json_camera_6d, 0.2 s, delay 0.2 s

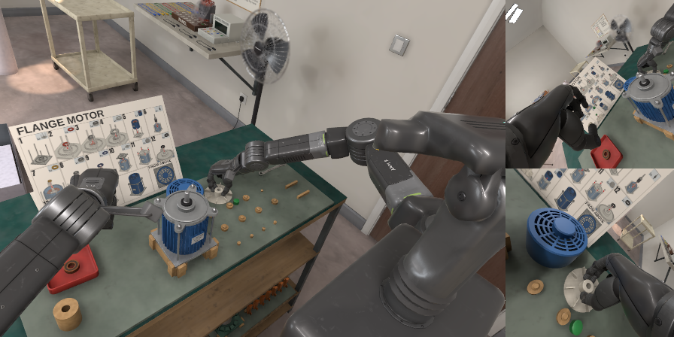R -114 71 1115, -17 76 62, -81 -46 35, 23, tips 15 26 125, 24 63 126, 6 66 125, -10 40 66, -21 39 60. L -282 74 665, -22 50 84, 12 87 -48, 21, tips 17 -22 107, 17 -72 107, 6 -44 74, -10 -40 66, -21 -39 59. Base. Camera 1664, 17 -76 -62
{"right": {"position": [-0.114, 0.071, 1.115], "rotation": [-0.556, 0.451, -0.698, -0.815, -0.463, 0.349], "gripper": 0.023, "thumb": [0.015, 0.026, 0.125], "index": [0.024, 0.063, 0.126], "middle": [0.006, 0.066, 0.125], "ring": [-0.010, 0.040, 0.066], "little": [-0.021, 0.039, 0.060]}, "left": {"position": [-0.282, 0.074, 0.665], "rotation": [0.968, 0.009, 0.250, 0.117, 0.868, -0.482], "gripper": 0.021, "thumb": [0.017, -0.022, 0.107], "index": [0.017, -0.072, 0.107], "middle": [0.006, -0.044, 0.074], "ring": [-0.010, -0.040, 0.066], "little": [-0.021, -0.039, 0.059]}, "base": [0.000, 0.000, 0.000]}

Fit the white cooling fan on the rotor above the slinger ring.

{"right": {"position": [-0.112, 0.068, 1.113], "rotation": [-0.556, 0.451, -0.698, -0.815, -0.463, 0.350], "gripper": 0.005, "thumb": [0.017, 0.046, 0.120], "index": [0.023, 0.057, 0.123], "middle": [0.006, 0.055, 0.122], "ring": [-0.010, 0.040, 0.062], "little": [-0.020, 0.040, 0.056]}, "left": {"position": [-0.282, 0.074, 0.665], "rotation": [0.968, 0.008, 0.250, 0.117, 0.868, -0.482], "gripper": 0.021, "thumb": [0.017, -0.022, 0.107], "index": [0.017, -0.072, 0.107], "middle": [0.006, -0.044, 0.074], "ring": [-0.010, -0.040, 0.066], "little": [-0.021, -0.039, 0.060]}, "base": [0.000, 0.000, 0.000]}
